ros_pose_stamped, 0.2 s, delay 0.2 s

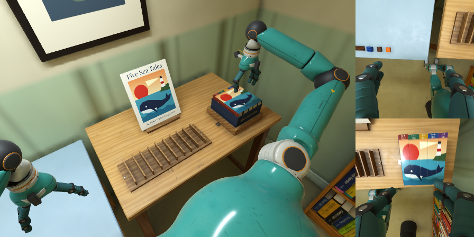R 438 -460 245, 1 0 -100, 0 -100 0, 78, tips 0 -48 146, 12 47 147, -12 47 146. L 359 345 240, 0 0 -100, 0 -100 0, 126, tips 0 75 145, 12 -74 147, -12 -74 147. Base. Camera -28 170 783, 61 -37 -70, -56 -83 -5
right_pose: {position: {x: 0.4379, y: -0.4601, z: 0.2446}, orientation: {x: 1.000, y: 0.001, z: 0.004, w: 0.001}}
right_gripper: {position: 0.0784}
right_thumb: {thumb_x: 0.0000, thumb_y: -0.0483, thumb_z: 0.1457}
right_index: {index_x: 0.0115, index_y: 0.0470, index_z: 0.1465}
right_middle: {middle_x: -0.0115, middle_y: 0.0472, middle_z: 0.1465}
left_pose: {position: {x: 0.3587, y: 0.3447, z: 0.2400}, orientation: {x: 1.000, y: 0.000, z: 0.000, w: 0.000}}
left_gripper: {position: 0.1261}
left_thumb: {thumb_x: 0.0000, thumb_y: 0.0751, thumb_z: 0.1454}
left_index: {index_x: 0.0115, index_y: -0.0740, index_z: 0.1466}
left_middle: {middle_x: -0.0115, middle_y: -0.0740, middle_z: 0.1466}
base: {forward: 0.0000, left: 0.0000, turn_left: 0.000}

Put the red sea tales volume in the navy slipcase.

finished: true
